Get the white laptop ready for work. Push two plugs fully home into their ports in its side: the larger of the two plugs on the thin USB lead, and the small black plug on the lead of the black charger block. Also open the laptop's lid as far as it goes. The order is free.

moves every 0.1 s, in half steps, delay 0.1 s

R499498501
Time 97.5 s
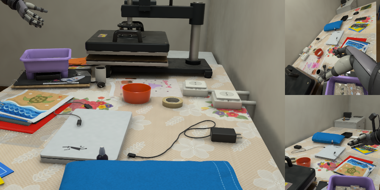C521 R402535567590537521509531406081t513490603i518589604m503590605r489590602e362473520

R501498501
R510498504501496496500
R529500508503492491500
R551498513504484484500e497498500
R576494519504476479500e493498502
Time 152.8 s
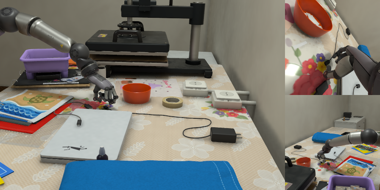C521 R472604501499600495589499454019t514517590i514561592m505536562r492534555e383535532

R499504501499544499500
R499502501499542499500
R499504501500538500500
R499510499500526500500
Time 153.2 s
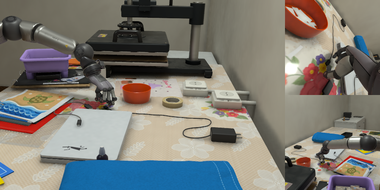C521 R472605501498600495576498435019t514517590i514561592m505536562r492534555e383544536

R499514499500516500500
R497512500
R497508500
hold
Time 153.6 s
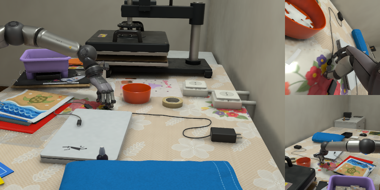C521 R472607501497600495567498426019t514517590i514561592m505536562r492534555e384548536

hold
hold
hold
Rt500503500i500497500
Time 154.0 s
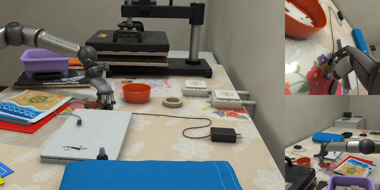C521 R472607501497600495567498426019t514517590i514561592m505536562r492534555e384548536

Rt501505500i501495500
Ri501495500
Ri501495500
Rt500498500i501495500
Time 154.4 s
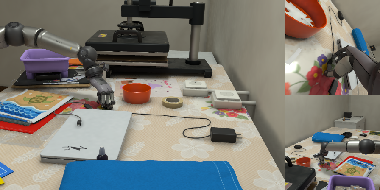C521 R472607501497600495567498426013t514521591i515557592m505536562r492534555e384548536

Rt499497500i500495500
Ri500495500
Ri500494500
Ri501494500
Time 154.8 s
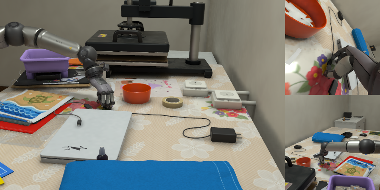C521 R472607501497600495567498426013t514519591i515552592m505536562r492534555e384548536

Ri501494499
Rt500501500i500498499
Rt501505499i501496497m500500499r500500499
Rt501506499i501495497m500500498r500500498
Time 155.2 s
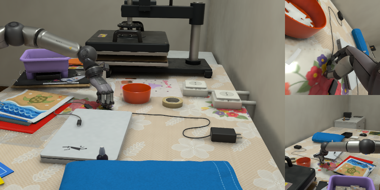C521 R472607501497600495567498426011t514518591i515548593m505536562r492534555e384548536

Rm500500497
Rt500505498i501493497m500500497r500500497
Rt500506497i501491496m500500497
Rt500507496i502490495m500500497r500500498
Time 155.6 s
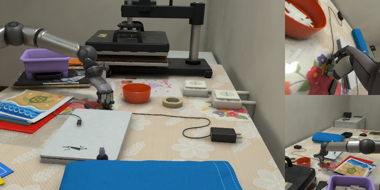C521 R472607501497600495567498426009t515521592i515550593m505536560r492534553e384548536

Rt500508496i502489494r500500498
Ri502488494m500500498r500500498
R499500499t500509495m500500498r500500498
R501494499500498500500
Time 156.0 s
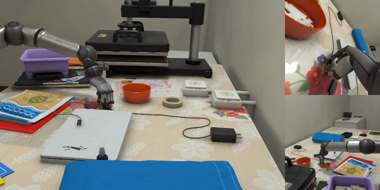C521 R472607501497600495567498426009t515522592i515550593m505536556r492534550e384548536

R503484497500494500500i502487493m500500498r500501498
R510482495500486500500
R515484493499478499500
R521490492499472499500t500509495m500501499r500501499
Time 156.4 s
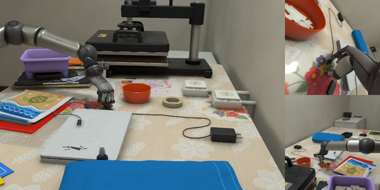C521 R472605501497600495569499428009t515522592i515550594m505536554r492534548e384547535

R525494491500468500500
R527496489501468499500
R527496489501466499500
R525496491501466499500
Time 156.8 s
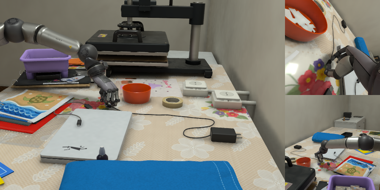C521 R476605499498600494580498440009t515522592i515550594m505537553r492535547e386544531

R524496489500466500500
R524496489500466500500
R525496491499466499500
R527496489500466497500e519490457
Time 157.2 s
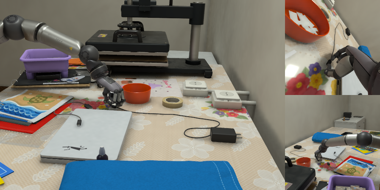C521 R480604497499600495590499456009t515522592i515550594m505537553r492535547e389540525

R527496489501468499500e519492454
R527496489501468499500
R525496488500468500500
R528498485500470500500
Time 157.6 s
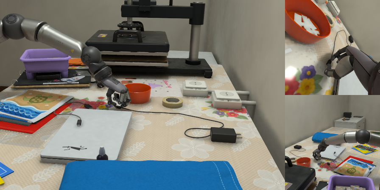C521 R485604496500600495596498473009t515522592i515550594m505537553r492535547e392539518

R529500481500472500500
R528504477500480500500
R523506472
R520506473
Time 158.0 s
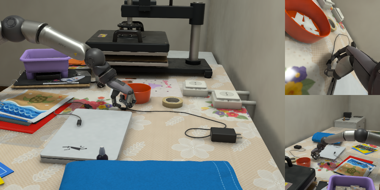C521 R490605493501600494599499488009t515522592i515550594m505537553r492535547e396540509

R518506473
R514504480
hold
hold
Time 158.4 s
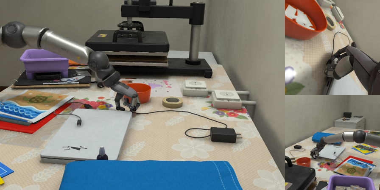C521 R493606489501600495599499490009t515522592i515550594m505537553r492535547e398544504

hold
hold
R497496497
R497496494
R497494494499500499500
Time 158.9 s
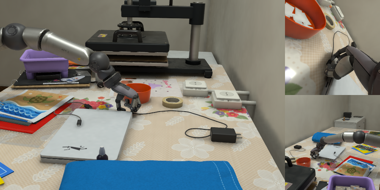C521 R494606488501600495599499490009t515522592i515550594m505537553r492535547e398545504

R497494494
R496496496
hold
hold
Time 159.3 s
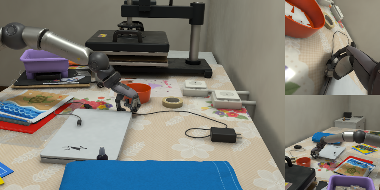C521 R493606487501600494599498490009t515522592i515550594m505537553r492535547e398544503

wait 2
R499496499
R497496497
R497496494
R497496494
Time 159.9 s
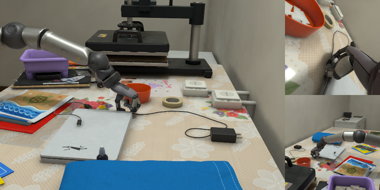C521 R493606487501600494599498490009t515522592i515550594m505537553r492535547e398544503

hold
hold
hold
hold
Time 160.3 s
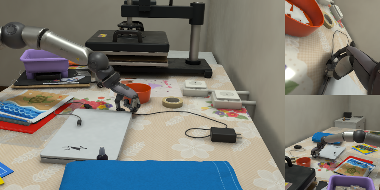C521 R493606486501600494599498490009t515522592i515550594m505537553r492535547e398544503

hold
R497498497501500501500
R497498494
hold
hold
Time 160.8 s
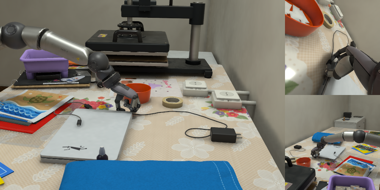C521 R493606486501600495599499490009t515522592i515550594m505537553r492535547e398544502

hold
hold
hold
R496496499
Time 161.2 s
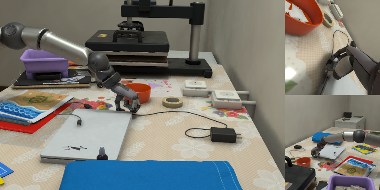C521 R493606486501600495599499490009t515522592i515550594m505537553r492535547e398544502

R497496497
R496496496499500499500
hold
R496496496
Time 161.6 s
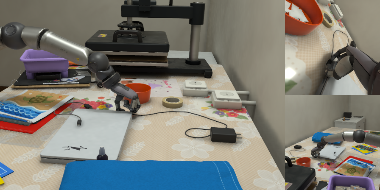C521 R493606485501600495599499490009t515522592i515550594m505537553r492535547e398544502

hold
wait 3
R497496497
R498496496
hold
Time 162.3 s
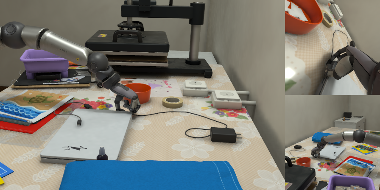C521 R493606485501600494599498490009t515522592i515550594m505537553r492535547e398543502

hold
hold
R499500499
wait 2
Rt500505498i501493497
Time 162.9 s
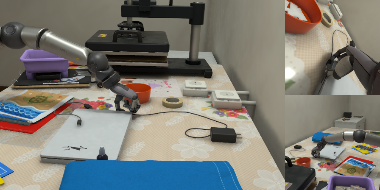C521 R493605485501600494599498490009t515522592i515550594m505537553r492535547e398544502

Rt500500501i500499500
Rt500498500i500502500
Rt500497500i500503500
Rt499495500i499505500
Rt498492499i499511499m500500502r500499502
Rt497491499i499511498m500500505r500499504
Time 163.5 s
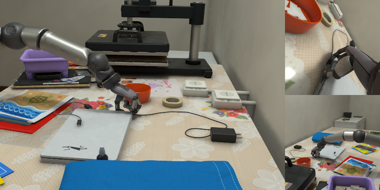C521 R493606484501600494599498489014t516518592i515554594m505537553r492535547e398544502

Rt496493498i499507498r500499505
Rt496495498i500501499m500500505r500499505
Rm500500504r500500504
Rt496499499m500499504r500500503
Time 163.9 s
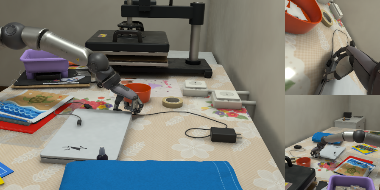C521 R493606485501600494599498489026t515511591i514562592m505537559r492534553e398544502

hold
Rm500500501
Rt498500499
Rt498501499
hold
R497496497t498501499
hold
hold
Rt499501499
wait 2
Rt499500499
hold
Rt500499500
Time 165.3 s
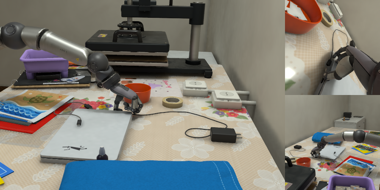C521 R493606484501600494599498489023t515514590i514561592m505537562r492534555e398544502

hold
Rt500499500
hold
hold
Rt500500499
hold
hold
Rt501500500
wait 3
Rt498500501
Rt497500501
Rt496500501
hold
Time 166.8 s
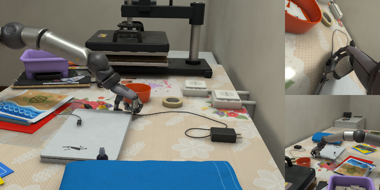C521 R493606484501600494599498490023t516513591i514561592m505537562r492534555e398544502

Rt497500500
Rt496500500
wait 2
R497488503t496501499
R496472510500498500500
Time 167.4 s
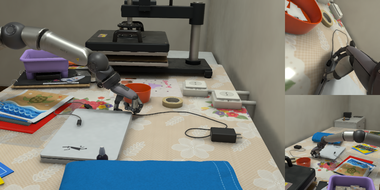C521 R493606485501600494599498489023t514513591i514561592m505537562r492534555e398544502

R485464519500490500500t496501499
R461468527501478499500
R439480533501468499500t502501501
R422492536500460500500t503503501
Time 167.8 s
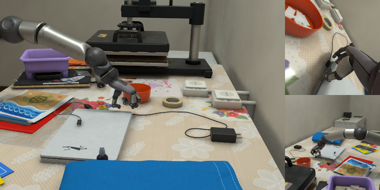C521 R490602487502600494600498495022t510514590i514561592m505537562r492534555e397539503

R415500538499456501500
R410504536499454501500
R410506536500452500500
R409506538500452500500
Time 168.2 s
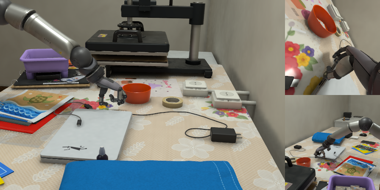C521 R478602492503600494598498518020t513517591i514561592m505537562r492534555e390523498

R409506538500452500500
R412506538500452500500
R417504535500454500500
R429504532500460500500
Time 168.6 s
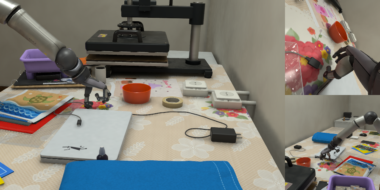C521 R464603498505600495590498543019t513517591i514561592m505537562r492534555e384515485

R445502523500470500500
hold
hold
hold
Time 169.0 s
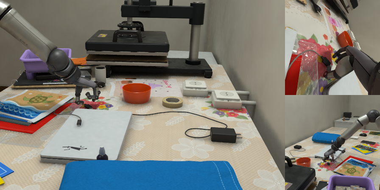C521 R456603501506600496582498557019t513517591i514561592m505537562r492534555e380513476

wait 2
R500506503499502501500
R503514506497502500500
R503520506
R503520503
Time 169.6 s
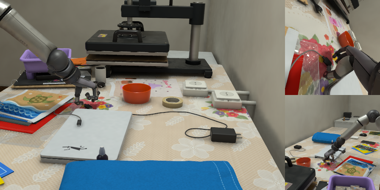C521 R456604502505600496582498557019t513517591i514561592m505537562r492534555e380513477

R500514500
hold
hold
hold
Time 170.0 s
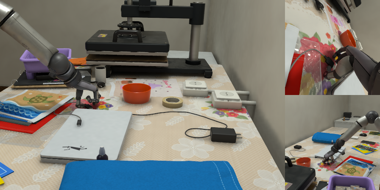C521 R456607502505600495583499556019t513517591i514561592m505537562r492534555e382515476

hold
Rt501504500i500495500
R499498501
Ri501495500
Rt501503500i501495500
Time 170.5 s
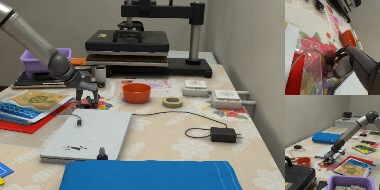C521 R456607502505600495583499556014t514520591i514557592m505537562r492534555e382515476

Rt500502500i500495500
Rt500502500i500495500
Rt500503500i501495500
Rt500504500i501495500
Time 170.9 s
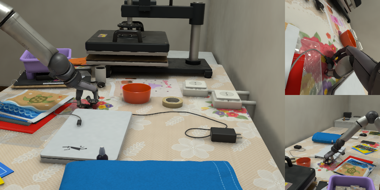C521 R456607502505600495583499556009t514523591i515552592m505537562r492534555e382515476

Rt500501499i500498499
Rt500506497i501494496m500500498r500500498
Rt501510495i502489493m500500497
Rt501509496i502491495r500500497
Rt501511495i502488494m500500497
Rt501512495r500500498
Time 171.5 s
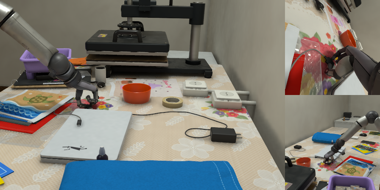C521 R456607502505600495583499556007t514524591i515551592m505537560r492534553e382515477

Rt501512494i502487493m500500497r500500498
Rt502513494r500500498
hold
Rm500500498r500500498
hold
R500494500
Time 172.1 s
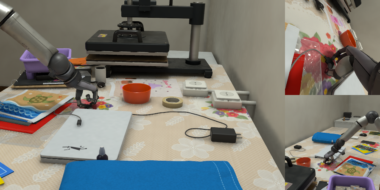C521 R456607502505600495583499556007t515524591i515551592m505537555r492534549e382515477

R503482500500504500500t501513494m500501498r500501498
R511476500500512500500
R520480499500522500500
R528490496500528500500
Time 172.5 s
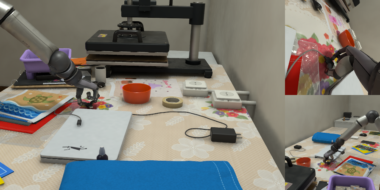C521 R457605502505600495584499554008t515524591i515551592m505538553r492535547e381514478

R535496495500534500500r499501499
R537498493500536500500e513508573
R538498495499538499500e513512579
R537498496499536499500e514516582
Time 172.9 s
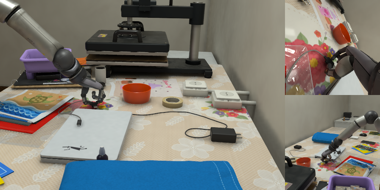C521 R463605501503600494593499538008t515524591i515551592m505538553r491536546e383513487

R537498496499536499500e514522582
R537498496500536500500
R537498496500538500500
R537498496501538499500
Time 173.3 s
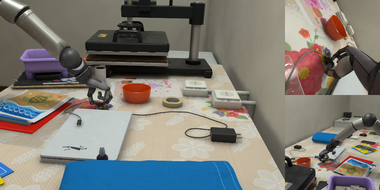C521 R469605500502600493598499518008t515524591i515551592m505538553r491536546e385516500

R537498496500538497500
R537498493499534499500
R538500489499528499500
R535502483499520499500
